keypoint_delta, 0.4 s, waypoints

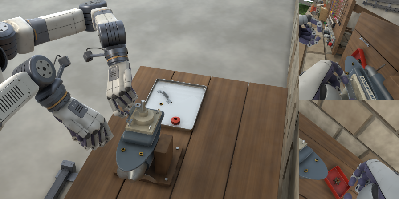R -157 723 743, 0 100 0, 96 0 -30, 7, tips 17 31 106, 18 63 108, 6 43 74, -10 40 67, -21 39 59. L -71 781 935, 48 86 -15, 30 0 95, 19, tips 17 -23 107, 18 -69 108, 6 -45 63, -10 -43 56, -22 -42 51. Base. Camera 1012, -2 62 78, 100 3 0

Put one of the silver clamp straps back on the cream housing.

R500500500500500500500500500t500500500i499500500m500500500r500500500l500500500 L500504500496500485505500514t500491497i501510496m500500500r500500500l501501501 B500500500
